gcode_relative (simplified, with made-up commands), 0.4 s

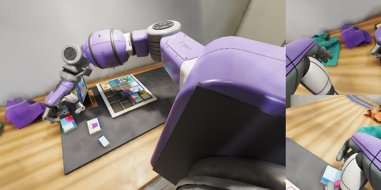R 528 -189 57, -20 10 -97, 35 94 2, 31, tips 16 15 107, 16 78 108, 6 44 74, -10 40 66. L 484 -31 206, 0 0 -100, -100 0 0, 96, tips 15 12 123, 21 -106 124, 4 -106 125, -13 -107 122. Base. Head -61 40. Camera 158 -74 404, 38 -67 -64, -87 -49 0

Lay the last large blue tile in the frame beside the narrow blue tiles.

T1 G91 G1 X17.3 Y5.3 Z-26.4 A-1.0 B-2.5 C-1.1 S30.9
